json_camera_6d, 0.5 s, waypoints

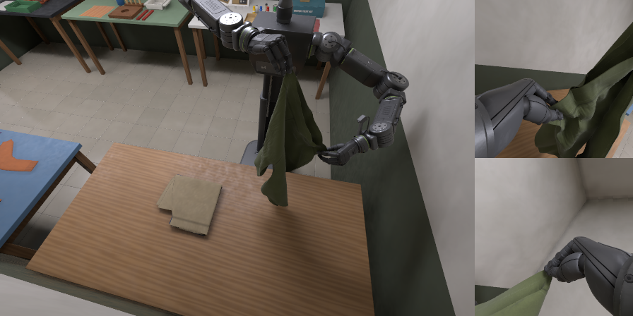R 133 -234 553, 59 78 20, 36 -3 -93, 0, tips 12 37 104, 20 37 104, 4 44 107, -11 38 102, -23 40 92. L 300 -18 771, -78 2 62, 44 -70 57, 0, tips 13 -33 106, 20 -42 106, 2 -40 106, -11 -38 102, -23 -40 92. Base. Camera 1045, -4 -57 -82
{"right": {"position": [0.133, -0.234, 0.553], "rotation": [0.721, -0.625, 0.300, 0.361, -0.032, -0.932], "gripper": 0.000, "thumb": [0.012, 0.037, 0.104], "index": [0.020, 0.037, 0.104], "middle": [0.004, 0.044, 0.107], "ring": [-0.011, 0.038, 0.102], "little": [-0.023, 0.040, 0.092]}, "left": {"position": [0.300, -0.018, 0.771], "rotation": [-0.444, -0.719, -0.535, 0.439, -0.695, 0.569], "gripper": 0.000, "thumb": [0.013, -0.033, 0.106], "index": [0.020, -0.042, 0.106], "middle": [0.002, -0.040, 0.106], "ring": [-0.011, -0.038, 0.102], "little": [-0.023, -0.040, 0.092]}, "base": [0.000, 0.000, 0.000]}

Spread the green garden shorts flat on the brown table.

{"right": {"position": [0.086, -0.234, 0.577], "rotation": [0.786, -0.594, 0.174, 0.271, 0.077, -0.959], "gripper": 0.000, "thumb": [0.015, 0.057, 0.095], "index": [0.016, 0.029, 0.100], "middle": [0.004, 0.034, 0.102], "ring": [-0.011, 0.038, 0.102], "little": [-0.023, 0.040, 0.092]}, "left": {"position": [0.329, -0.042, 0.734], "rotation": [-0.618, -0.711, -0.337, 0.364, -0.638, 0.678], "gripper": 0.000, "thumb": [0.016, -0.059, 0.094], "index": [0.016, -0.028, 0.100], "middle": [0.004, -0.033, 0.102], "ring": [-0.011, -0.038, 0.102], "little": [-0.023, -0.040, 0.092]}, "base": [0.000, 0.000, 0.000]}
